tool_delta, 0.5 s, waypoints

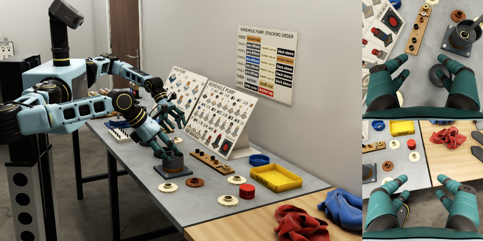R -37 467 1167, 61 77 19, 29 0 -96, 56, tips 19 -36 131, 19 36 131, -19 36 131, -19 -36 131. L -21 580 1743, 47 76 -45, -69 0 -73, 56, tips 19 36 131, 19 -36 131, -19 -36 131, -19 36 131. Base. Camera 708, 0 30 95, 100 0 0

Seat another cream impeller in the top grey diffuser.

R500500499500500500501t500500500i500501500m500501500r500500500 L400410490512500487501t500500500i500499500m500500500r500500501 B500501500
